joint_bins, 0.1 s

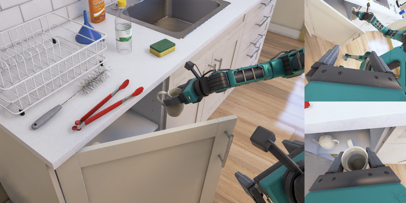R joints -22 45 7 118 1 -62 -119, 407 -477 840, 63 -46 -63, -59 -81 0, 65. L joints 60 39 -35 119 -73 87 10, 358 57 1122, -10 -75 -66, -87 -26 43, 94. Torso joints 211. Camera 615 339 1539, -12 -75 -65, -99 14 2

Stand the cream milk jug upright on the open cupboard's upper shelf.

128 129 128 129 129 127 128 130 129 128 128 128 128 128 128 255 121
